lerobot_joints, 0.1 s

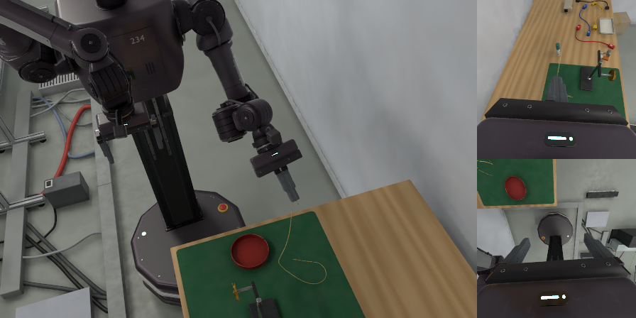R joints 160 13 -132 122 -37 48 -164, 372 -51 1199, 0 0 -100, 0 -100 0, 110. L joints 18 11 -16 117 65 -82 130, 587 266 1118, 74 14 -65, 4 -99 -16, 0. Torso joints 824. Camera 1198 20 1985, -66 14 -74, 31 94 -10
{"right_j1.pos": 159.8, "right_j2.pos": 13.4, "right_j3.pos": -132.0, "right_j4.pos": 121.5, "right_j5.pos": -36.9, "right_j6.pos": 47.8, "right_j7.pos": -164.5, "right_grip.pos": 100, "left_j1.pos": 18.2, "left_j2.pos": 11.1, "left_j3.pos": -16.4, "left_j4.pos": 116.6, "left_j5.pos": 65.0, "left_j6.pos": -82.4, "left_j7.pos": 129.7, "left_grip.pos": 0, "t1.pos": 824.1}

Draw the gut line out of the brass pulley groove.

{"right_j1.pos": 159.8, "right_j2.pos": 13.3, "right_j3.pos": -132.0, "right_j4.pos": 121.5, "right_j5.pos": -36.9, "right_j6.pos": 47.8, "right_j7.pos": -164.4, "right_grip.pos": 100, "left_j1.pos": 17.4, "left_j2.pos": 8.4, "left_j3.pos": -14.8, "left_j4.pos": 114.6, "left_j5.pos": 67.1, "left_j6.pos": -81.9, "left_j7.pos": 131.8, "left_grip.pos": 0, "t1.pos": 824.2}
